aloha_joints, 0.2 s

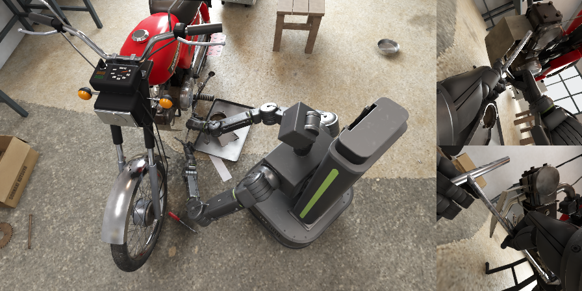R joints 63 -6 -84 58 -11 -40 67, 656 177 231, 62 11 -77, 63 51 58, 0, tips 9 47 98, 18 24 96, 5 38 49, -8 36 47, -18 35 43. L joints 32 53 -64 80 37 41 130, 555 203 239, 18 -92 36, -98 -13 15, 0, tips 38 -93 55, 19 -40 49, 5 -38 44, -10 -36 39, -22 -30 42. Torso joints 37. Base. Camera -157 516 1551, 40 -26 -88, -65 -76 -7
[0.554, 0.918, -1.109, 1.404, 0.649, 0.708, 2.274, 0.00, 0.038, -0.093, 0.055, 0.019, -0.040, 0.049, 0.005, -0.038, 0.044, -0.010, -0.036, 0.039, -0.022, -0.030, 0.042, 1.104, -0.098, -1.463, 1.018, -0.199, -0.697, 1.175, 0.00, 0.009, 0.047, 0.098, 0.018, 0.024, 0.096, 0.005, 0.038, 0.049, -0.008, 0.036, 0.047, -0.018, 0.035, 0.043, 0.037, 0.000, 0.000, 0.000]

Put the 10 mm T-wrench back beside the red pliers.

[0.591, 0.901, -1.115, 1.333, 0.516, 0.777, 2.136, 0.00, 0.054, -0.081, 0.067, 0.019, -0.041, 0.046, 0.005, -0.040, 0.043, -0.010, -0.038, 0.039, -0.025, -0.037, 0.038, 1.111, -0.084, -1.462, 1.043, -0.176, -0.697, 1.161, 0.00, 0.017, 0.080, 0.070, 0.023, 0.005, 0.077, 0.006, 0.038, 0.052, -0.008, 0.036, 0.047, -0.018, 0.035, 0.043, 0.037, 0.000, 0.000, 0.000]
